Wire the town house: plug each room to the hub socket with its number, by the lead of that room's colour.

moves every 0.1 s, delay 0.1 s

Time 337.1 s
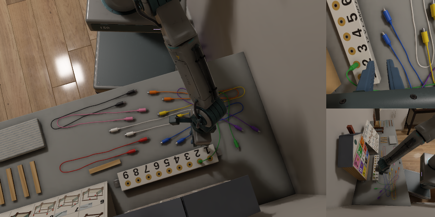C578 R525806290477596482480513597021e503695360

R492499507500481526500
R493505504499486519500
R495509503500490513500
R496510501500495507500
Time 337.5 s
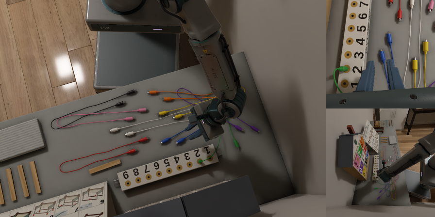C578 R521806293451583473453501588021e513698363

R497510500
R498506500
R499503500
hold
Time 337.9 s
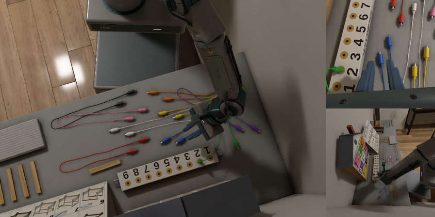C578 R521809293449582472452500588021e514700362

hold
R498504499
R496510498500499500500
R494519496500498500500
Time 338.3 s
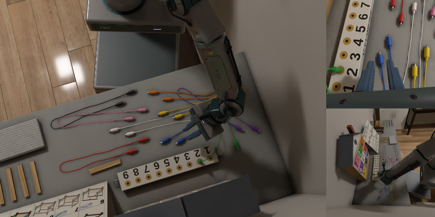C578 R520811293449582472452500588021e515701361

R493525495500497500500e502512489
R492528494500497500500
R492527495500497500500
R495521496
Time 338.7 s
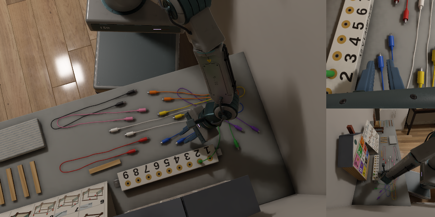C578 R517822291450582470448500586021e516707357

R497515497
R498510498
R499506499
R500502500
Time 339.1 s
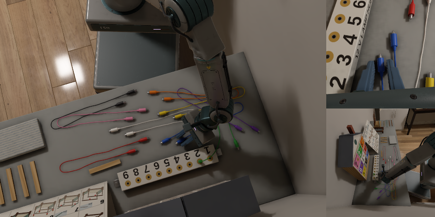C578 R516827290451582470448500585021e517710355

R500501500500499499500
R500501500500499499480
hold
hold
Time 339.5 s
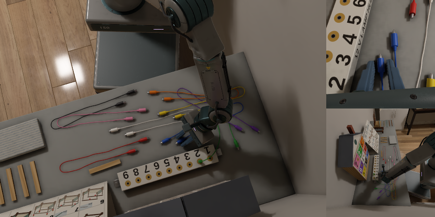C578 R516827290451582470447500585011e517709355

hold
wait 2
R500497500
R500492500
R499485501500502498500
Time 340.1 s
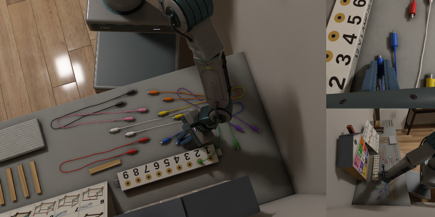C578 R516825290452582469447500585011e517708356

R498480502499505494500
R496476503499510488500
R495475504499514482500
R494476504499520475500
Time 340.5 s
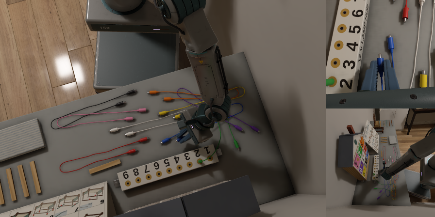C578 R515816291461588474459509591011e508699358

R493479503498525470500
R492481500498529469500
R492483497498530469500
R491484492497531470500
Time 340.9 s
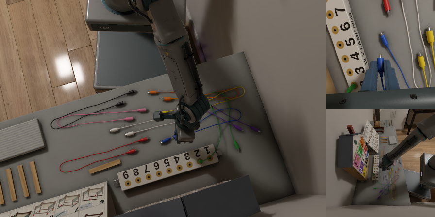C578 R512807291496598479510521597010e490689360

R489485488495533471500
R488487482492534472500
R487489477489533474500
R485491471486533475500
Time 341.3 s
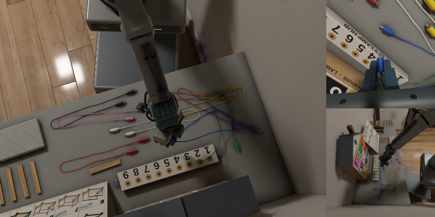C578 R507803284518592466555519581011e476685362

R484493467484532476500
R483498463482530476500e464512483
R484502462481527477500
R487510467483521480500
